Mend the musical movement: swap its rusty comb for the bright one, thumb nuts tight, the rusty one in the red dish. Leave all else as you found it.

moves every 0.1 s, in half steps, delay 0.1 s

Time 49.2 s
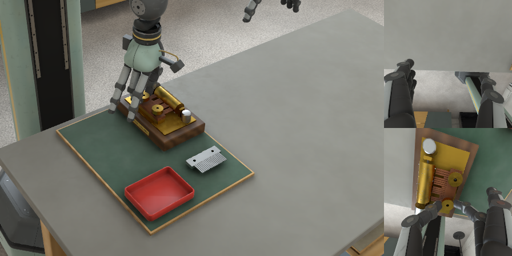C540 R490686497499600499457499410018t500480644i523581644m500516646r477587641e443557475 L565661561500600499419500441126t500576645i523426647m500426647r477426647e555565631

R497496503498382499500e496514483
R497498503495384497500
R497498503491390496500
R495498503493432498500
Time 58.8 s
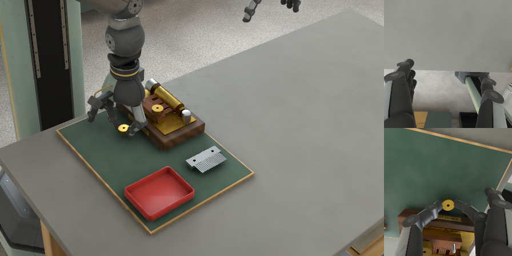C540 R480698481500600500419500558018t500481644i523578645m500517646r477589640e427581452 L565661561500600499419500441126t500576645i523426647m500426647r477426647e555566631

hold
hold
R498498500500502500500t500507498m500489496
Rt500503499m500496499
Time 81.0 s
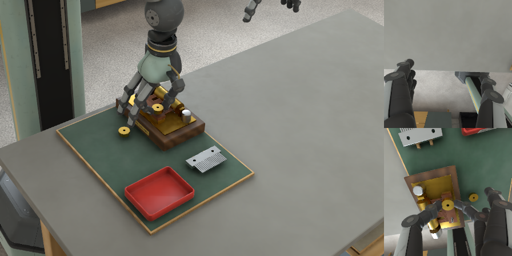C540 R498686487499600499421499439019t500481644i523578645m500517646r477579644e444560475 L565661561500600499419500441126t500576645i523426647m500426647r477426647e555566631

R499498502501384498500e500500500
R499498502500386500500e502502501
R499498502500388500500e503500503
R499498502502392500500
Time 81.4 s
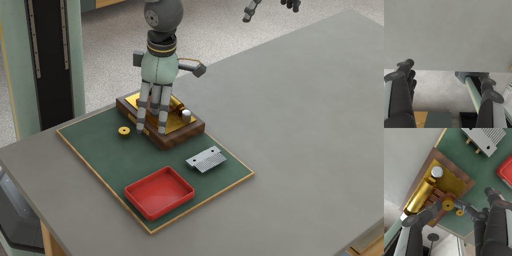C540 R498686487500600499495499400019t500481644i523578645m500517646r477579644e444560475 L565661561500600499419500441126t500576645i523426647m500426647r477426647e555566631

R499498502502426500500
hold
hold
R497498503500500498500
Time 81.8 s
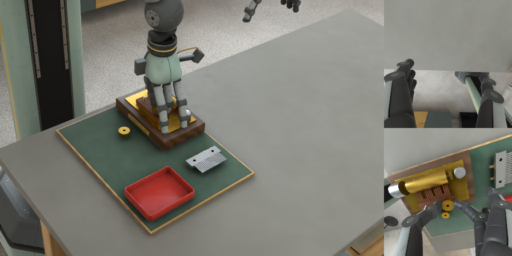C540 R498686487500600499547499412019t500481644i523578645m500517646r477579644e445558477 L565661561500600499419500441126t500576645i523426647m500426647r477426647e555566631

hold
hold
R499498502500508502500t500507498m500488496r500499501
R499498502500514502500t500503499m500495498r500499500
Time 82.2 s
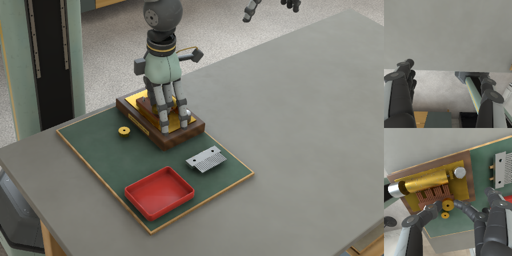C540 R498686487501600499548498412019t500481644i523578645m500517646r477579644e445558477 L565661561500600499419500441126t500576645i523426647m500426647r477426647e555566631

R496498501500518500500t500499500m500501500r500500499
R496498501500528500500r500501500e492518475
R496500501500564500500t500499500r500501500
R496500499500598500500t500498500m500500499
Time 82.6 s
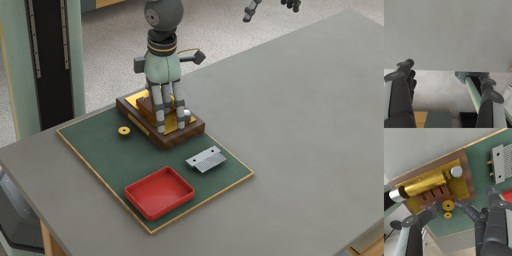C540 R498685487500600499535499406021t500480644i523578645m500519647r477579644e444559475 L565661561500600499419500441126t500576645i523426647m500426647r477426647e555566631

R496498499500614500500t500497500m500501500
R496498501500618500500t500495500m500504500
R496500501500618500500t500497500
R498500500498618500500i500507497r500507497
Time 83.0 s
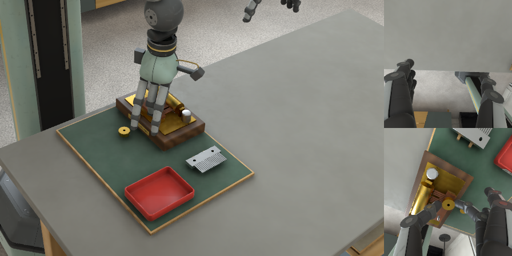C540 R498685487500600500457500410026t500477644i523578645m500521647r477579645e441566468 L565661561500600499419500441126t500576645i523426647m500426647r477426647e555566631

R498500500498616500500t500499500i500516491r500514492
R498498500500618500500i500517491r500517489
R498498500500618500500i500515490r500515489
R498500500498616500500i500511492r500511492
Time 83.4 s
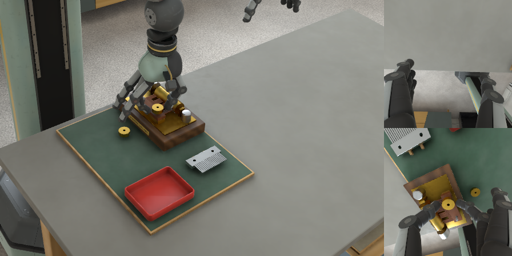C540 R498685487500600500403500476030t500475645i523590638m500524647r477590639e439574462 L565661561500600499419500441126t500576645i523426647m500426647r477426647e555566631

R498500500501616506500i500507494r500507495e502530491
R498498500504616509500t500499501i500505496r500504497
R498498499507618511500e498526490
R498502499510618508500t500499500i500503497
